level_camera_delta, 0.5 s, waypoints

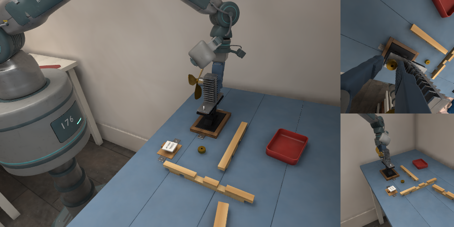R 115 414 709, -14 97 -20, -32 -24 -92, 34. Base. Camera 1340, -7 58 81, 99 12 0

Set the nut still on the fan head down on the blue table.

R492491508498612498500 B500500500
